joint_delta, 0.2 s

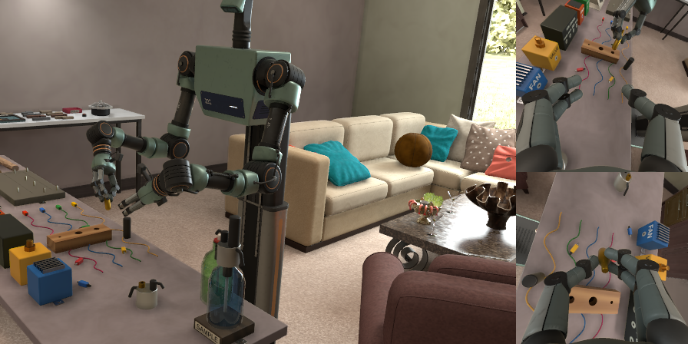R joints 6 4 104 41 -94 -13, 492 -120 188, 20 59 -78, 88 24 41, 7, tips 0 -12 145, 12 12 147, -12 13 147. L joints 20 10 85 67 -98 26, 524 113 238, 2 -82 -57, -97 -16 19, 57, tips 0 38 145, 12 -37 146, -12 -37 146. Torso joints 917. Base. Camera 1235 1315 720, -68 -68 -26, -72 69 7

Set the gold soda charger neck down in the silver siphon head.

R500508465682564500493t500510496i500492497m500492497 L558477341614460500501t500500500i500500500m500500500 B500500500
